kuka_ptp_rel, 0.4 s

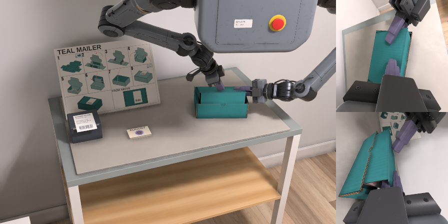R joints 39 42 -120 88 43 14 -24, 354 -69 112, 47 85 -24, 36 6 93, 9. L joints 51 38 -104 115 -21 -44 34, 332 10 144, 31 -44 -84, -93 2 -36, 0. Torso joints 686. Base. Camera -1185 290 1016, 84 -3 -55, -4 -100 0

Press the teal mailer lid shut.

R: PTP_REL {A1 0.07, A2 0.06, A3 -0.03, A4 0.27, A5 -0.05, A6 -0.38, A7 -0.30}
R: GRIP(21.9)
L: PTP_REL {A1 -0.01, A2 -0.02, A3 0.01, A4 -0.07, A5 0.03, A6 0.04, A7 -0.04}
L: GRIP(0.4)
